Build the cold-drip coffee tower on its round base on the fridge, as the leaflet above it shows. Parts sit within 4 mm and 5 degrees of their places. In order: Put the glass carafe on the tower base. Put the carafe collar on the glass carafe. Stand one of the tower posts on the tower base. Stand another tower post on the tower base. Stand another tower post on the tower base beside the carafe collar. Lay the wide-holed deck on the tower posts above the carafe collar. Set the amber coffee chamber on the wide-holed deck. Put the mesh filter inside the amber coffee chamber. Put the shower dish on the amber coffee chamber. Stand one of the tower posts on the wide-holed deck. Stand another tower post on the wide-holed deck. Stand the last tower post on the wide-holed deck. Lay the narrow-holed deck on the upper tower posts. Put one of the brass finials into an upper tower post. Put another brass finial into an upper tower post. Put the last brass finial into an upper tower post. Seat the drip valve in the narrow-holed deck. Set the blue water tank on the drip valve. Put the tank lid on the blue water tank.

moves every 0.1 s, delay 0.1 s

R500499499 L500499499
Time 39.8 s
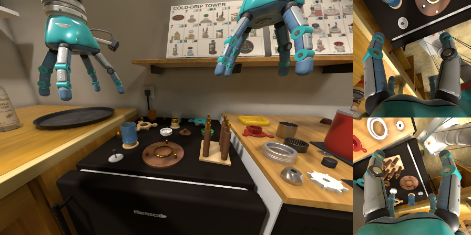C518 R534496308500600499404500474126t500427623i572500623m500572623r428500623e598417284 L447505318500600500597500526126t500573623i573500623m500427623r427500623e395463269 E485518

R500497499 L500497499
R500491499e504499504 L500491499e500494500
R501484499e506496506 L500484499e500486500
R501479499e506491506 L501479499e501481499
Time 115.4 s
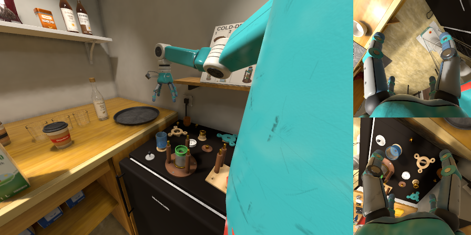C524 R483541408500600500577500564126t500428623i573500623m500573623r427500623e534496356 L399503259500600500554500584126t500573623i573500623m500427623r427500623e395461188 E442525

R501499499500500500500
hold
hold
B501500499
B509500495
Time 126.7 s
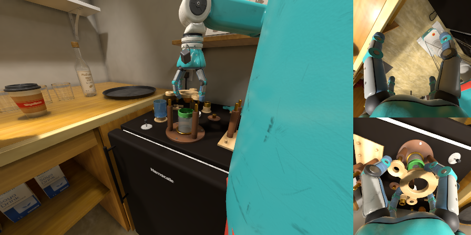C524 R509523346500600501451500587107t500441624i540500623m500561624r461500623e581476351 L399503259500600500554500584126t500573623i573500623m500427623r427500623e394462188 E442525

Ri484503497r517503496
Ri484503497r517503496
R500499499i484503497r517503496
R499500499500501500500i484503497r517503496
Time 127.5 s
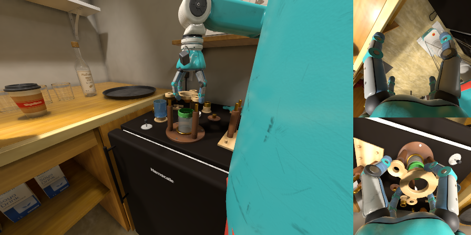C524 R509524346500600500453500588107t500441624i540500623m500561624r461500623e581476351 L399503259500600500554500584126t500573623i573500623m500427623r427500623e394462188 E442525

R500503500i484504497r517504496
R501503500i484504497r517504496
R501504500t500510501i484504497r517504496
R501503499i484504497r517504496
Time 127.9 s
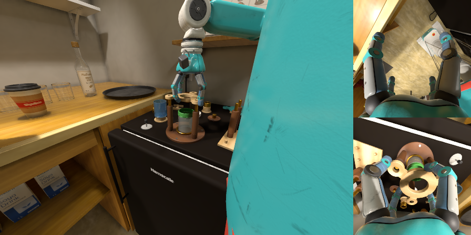C524 R509526346500600500454500589107t500441624i540500623m500561624r461500623e581477351 L399503259500600500554500584126t500573623i573500623m500427623r427500623e394462188 E442525

R500502500i484504497r517504496
R500501500i484504497m499480501r517504496
Ri484504497m499480501r517504496
Ri484504497r517504496
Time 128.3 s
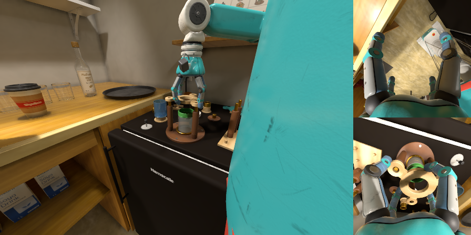C524 R509527346500600500454500589107t500441624i540500623m500561624r461500623e581478351 L399503259500600500554500584126t500573623i573500623m500427623r427500623e394462188 E442525

Ri484504497m499481502r517504496
R501499499i484504497r517504496
R501503499i484504497r517504496
R501507499i484504497m499480501r517504496
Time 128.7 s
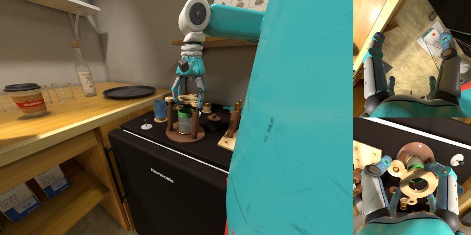C524 R509528346500600500454500589107t500441624i540500623m500561624r461500623e581479351 L399503259500600500554500584126t500573623i573500623m500427623r427500623e394462188 E442525

R501508500i484504497m499479501r517504496
R500507500i484504497m499479501r517504496
R500506500i484504497m499481502r517504496
R501504499i484504497m499482502r517504496
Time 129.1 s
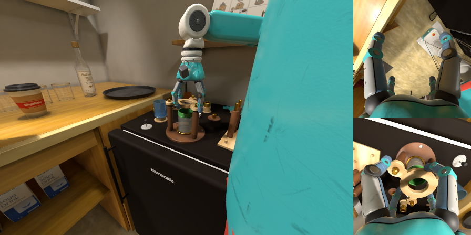C524 R509531346500600500454500589107t500441624i540500623m500561624r461500623e581480351 L399503259500600500554500584126t500573623i573500623m500427623r427500623e394462188 E442525

Ri485504497m499481501r517504496
Ri484504497m499479501r517504496
R500500500t500509501i484505497m499479501r517504496
Ri484505497m499481501r517505496
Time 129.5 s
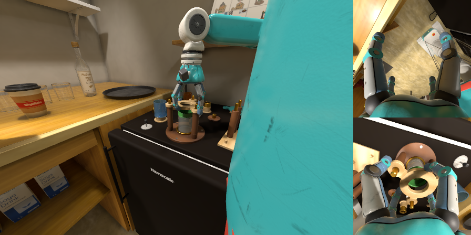C524 R509532345500600500454500589107t500441624i540500623m500561624r461500623e581481351 L399503259500600500554500584126t500573623i573500623m500427623r427500623e394462188 E442525

Ri485505497m499482501r517505496
Rt500506501i488503498m499486501r513503497
Rt500502501i496501500m500495501r504501500
Rt500499500i501500500m500501500r499500500
Rt500498500i502500500m500502500r498500500
Rt500497500i503500500m500503501r497500500
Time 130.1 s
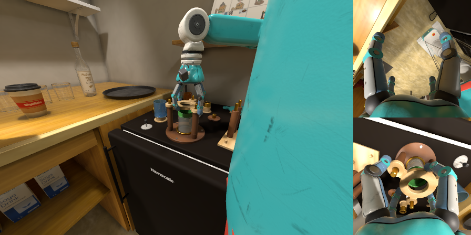C524 R509533346500600500454500589110t500439624i541500623m500563623r460500623e581481351 L399503259500600500554500584126t500573623i573500623m500427623r427500623e394462188 E442525

Rt500496500i504500500m500504501r496500500
Rt500492499i520500500m500507500r480500500
Rt500493500i526500500m500506500r474500500
Rt500494499i522500499m500504499r477500499
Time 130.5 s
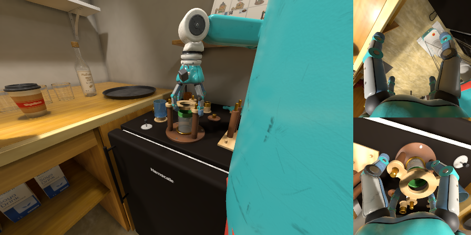C524 R509533346500600500454500589121t500434624i548500624m500568624r453500624e581481351 L399503259500600500554500584126t500573623i573500623m500427623r427500623e394462188 E442525

hold
hold
Rt500501500m500501500
R501497499m500499500
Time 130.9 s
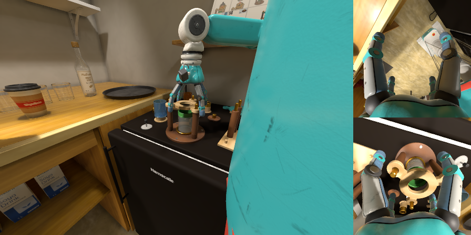C524 R509533346500600500454500589126t500428623i569500623m500572623r431500623e581481351 L399503259500600500554500584126t500573623i573500623m500427623r427500623e394462188 E442525

R501490499m500498500
R501483500
R501479500
R501479500
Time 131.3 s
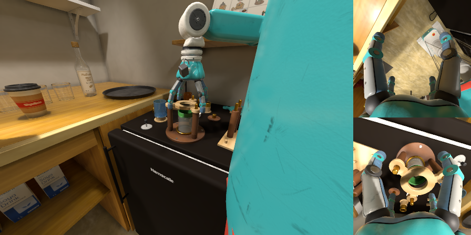C524 R509528346499600500454500589126t500430623i569500623m500570623r430500623e581478351 L399503259500600500554500584126t500573623i573500623m500427623r427500623e394462188 E442525

R500487499
R500495499
hold
hold
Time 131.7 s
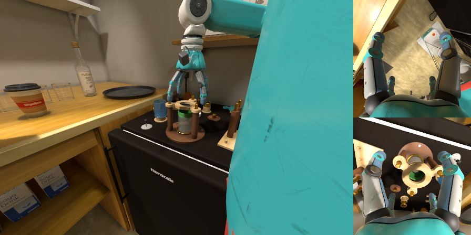C524 R509524345500600500454500589126t500430623i569500623m500570623r430500623e581476351 L399503259500600500554500584126t500573623i573500623m500427623r427500623e394462188 E442525

R501496509500499500500t500509500i491500500m500492500r509500500
R501493520501498500500t500512500i488500500m500488500r513500500
R501492531504494501500t500511500i488500500m500489500r512500500
R500492539506489503500t500508500i488500500m500489500r512500500
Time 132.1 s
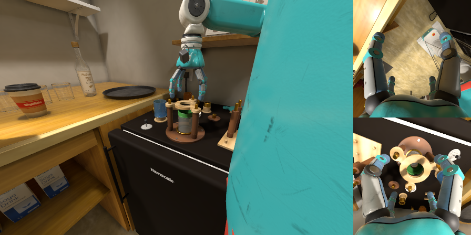C524 R509522352499600501451499587108t500439623i560500623m500561624r440500623e581475351 L399503259500600500554500584126t500573623i573500623m500427623r427500623e394462188 E442525

R500492545507487503500t500505500i489500500m500489500r511500500
R500493548508486503500t500505500i495500500m500490500r505500500
R499493548508486503500t500505500i495500500m500496500r505500500
R499494545508488502500t500507500m500497500
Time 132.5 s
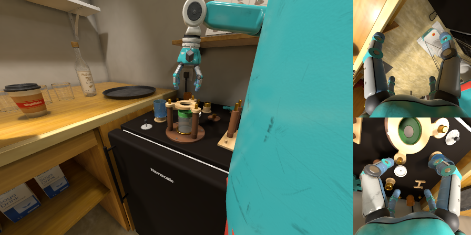C524 R508519372493599511435487575089t500447623i550500623m500549623r450500623e582475350 L399503259500600500554500584126t500573623i573500623m500427623r427500623e394462188 E442525

R499495538507491501500t500499500i493500500m500495500r507500500
R500496529504493500500t500499500i499500500m500498500r501500500
R500497516t500499500i498500500m500499500r502500500
R501498505501499501500t500507499i493500499m500492499r507500499
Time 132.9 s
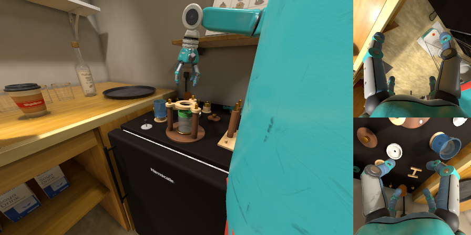C524 R508518388490598517426481565085t500448623i546500623m500546624r454500623e580475352 L399503259500600500554500584126t500573623i573500623m500427623r427500623e394462188 E442525

Rt500504500i501500500m500501500r499500500
Rt500503500i503500500
L500500500
R500504499e499508501 L500504500e500505500
